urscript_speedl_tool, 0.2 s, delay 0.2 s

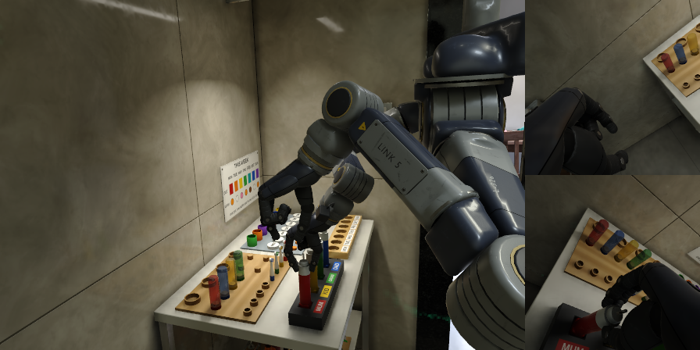R 72 411 802, 0 100 0, -86 0 51, 18, tips 9 30 123, 24 61 125, 7 65 125, -10 43 56, -22 42 51. L 27 242 594, 0 100 0, 93 0 -37, 14, tips 15 -27 124, 15 -67 126, 6 -44 74, -10 -40 66, -21 -39 60. Base. Camera 545, -1 23 97, 100 6 0

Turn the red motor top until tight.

speedl(in_tool([0.000, 0.000, 0.000, 0.00, 0.00, 0.06]), a=5) # right
rq_move(203) # right
set_thumb([-0.043, -0.083, 0.023]) # right
set_index([0.008, 0.041, 0.010]) # right
set_middle([0.005, 0.050, 0.017]) # right
set_ring([0.000, 0.000, 0.000]) # right
set_little([0.000, 0.000, 0.000]) # right
speedl(in_tool([0.000, 0.000, 0.000, 0.00, 0.00, 0.00]), a=5) # left
rq_move(218) # left
set_thumb([0.000, 0.000, 0.000]) # left
set_index([0.000, 0.000, 0.000]) # left
set_middle([0.000, 0.000, 0.000]) # left
set_ring([0.000, 0.000, 0.000]) # left
set_little([0.000, 0.000, 0.000]) # left
set_base([0.000, 0.000, 0.00])
